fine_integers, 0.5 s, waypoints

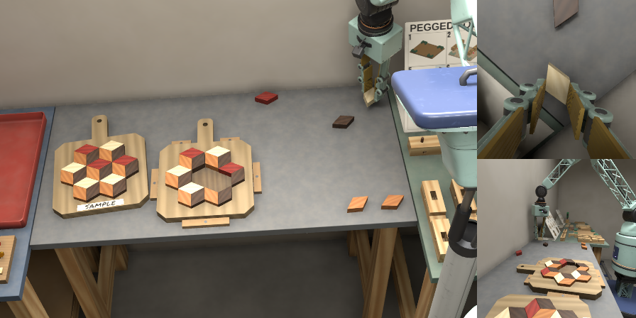R 822 188 857, 5 -6 -100, 79 62 0, 33. Base. Camera -634 521 2285, 65 3 -76, -3 -100 -6
82198,18850,85716,13431,27543,-494,3311,0,0,0

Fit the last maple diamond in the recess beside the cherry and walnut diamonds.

77568,26197,88778,8446,29431,-341,2441,12,-4,3
